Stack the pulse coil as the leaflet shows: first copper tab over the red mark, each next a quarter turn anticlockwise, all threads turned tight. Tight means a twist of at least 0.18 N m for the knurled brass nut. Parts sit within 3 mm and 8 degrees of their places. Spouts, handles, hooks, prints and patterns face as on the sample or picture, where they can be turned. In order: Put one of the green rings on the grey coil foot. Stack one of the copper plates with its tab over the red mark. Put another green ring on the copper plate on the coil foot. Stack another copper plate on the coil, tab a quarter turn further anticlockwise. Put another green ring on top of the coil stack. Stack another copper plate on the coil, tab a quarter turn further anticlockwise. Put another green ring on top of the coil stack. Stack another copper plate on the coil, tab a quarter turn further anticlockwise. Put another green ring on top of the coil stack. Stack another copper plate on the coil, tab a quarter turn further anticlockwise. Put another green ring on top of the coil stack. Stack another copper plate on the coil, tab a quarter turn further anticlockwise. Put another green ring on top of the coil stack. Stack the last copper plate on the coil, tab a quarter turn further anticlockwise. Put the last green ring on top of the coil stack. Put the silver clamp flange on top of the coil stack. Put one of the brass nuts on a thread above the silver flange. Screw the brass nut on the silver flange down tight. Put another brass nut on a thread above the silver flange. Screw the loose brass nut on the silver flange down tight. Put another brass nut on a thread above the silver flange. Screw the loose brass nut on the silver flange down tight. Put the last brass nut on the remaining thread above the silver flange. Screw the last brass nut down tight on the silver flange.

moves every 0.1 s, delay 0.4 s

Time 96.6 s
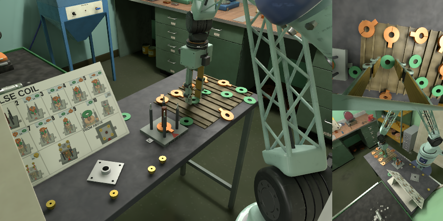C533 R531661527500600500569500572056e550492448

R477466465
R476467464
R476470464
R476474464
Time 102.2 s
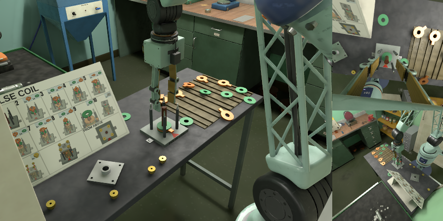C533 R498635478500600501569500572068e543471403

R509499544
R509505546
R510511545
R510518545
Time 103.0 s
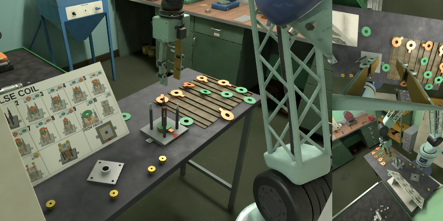C533 R504627510499600498569502572068e544477419

R509539542
R508533537
R507528531
R505520521
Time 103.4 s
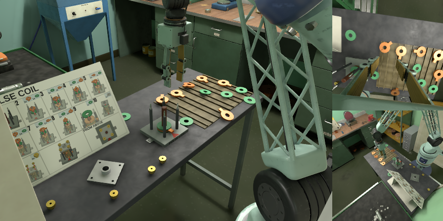C533 R508641529500600498569502572068e542486438

R503514513
R502507506
R500503503
R500501500
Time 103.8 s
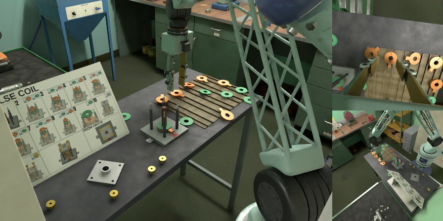C533 R511654543500600498570502572068e541498454

R500501500
hold
hold
hold
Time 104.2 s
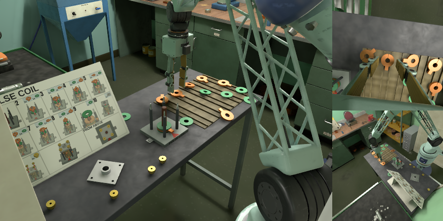C533 R512657546500600499570501572068e540500457

R500503500
R500506500500499500500
R500511500
R500513499
R500512500
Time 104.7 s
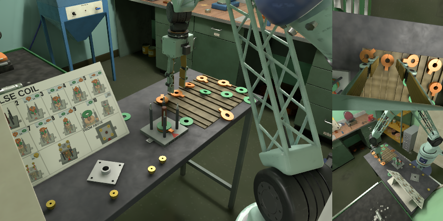C533 R512657546500600500570500572068e540500457

R500508500
hold
hold
hold
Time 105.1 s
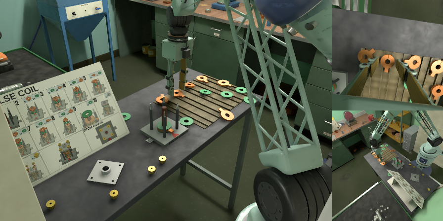C533 R512662546500600499569501572068e540502459

hold
R500500500500500500478
hold
hold
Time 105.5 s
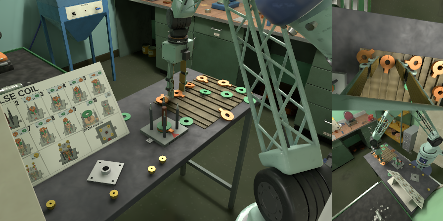C533 R512663546500600500569500572068e539503460

hold
hold
hold
hold
hold
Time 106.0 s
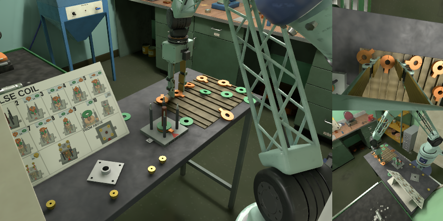C533 R512663546500600500569500572057e539503460

hold
R500498500
R500495498500499500500
R498490492500495500500
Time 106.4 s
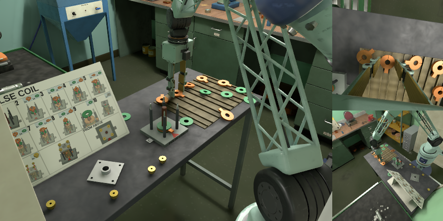C533 R512663546500600500569500572056e539503460

R497485485501490500500
R495479475500484499500
R493474467499479499500
R491470460499475499500
R491469456499472500500
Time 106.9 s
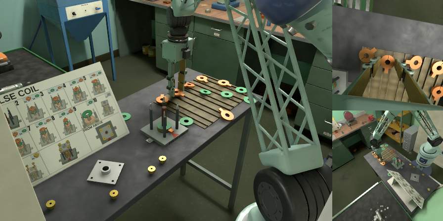C533 R512660544499600500565500576056e540501458

R490468454498471500500
R490468455498471500500
R490470454498471499500
R491472454498471499500
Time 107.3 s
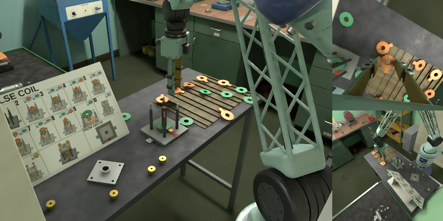C533 R508649529500600502537498593056e540491445

R491478454497470500500
R491482454497470500500
R490488454498471500500
R490492455498472500500
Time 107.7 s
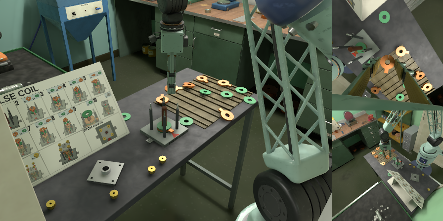C533 R504637509500600503494497600056e542480425

R492499461498475500500
R493504467497479500500
R495510476497484500500
R496513485498490500500
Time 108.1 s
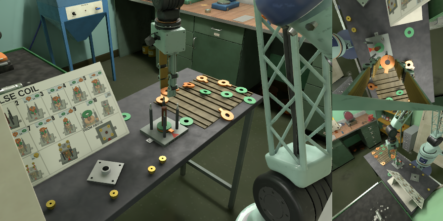C533 R500630490500600503453498588056e544473408

R498511493499495500500
R500507497
R500503500
hold
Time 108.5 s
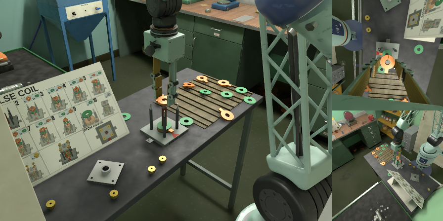C533 R498632477501600501430500571056e545470401

R500500500
hold
hold
hold
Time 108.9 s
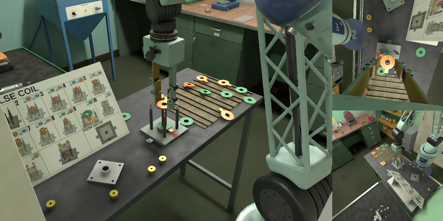C533 R497635476500600500428500569056e543471402

R500501500
R499503500
R499506500
R500509499
R500516500500500501500
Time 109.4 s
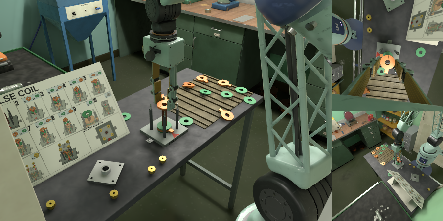C533 R497635476500600500428500569056e543471402

R500523500
R500530500
R500533500
R500531501
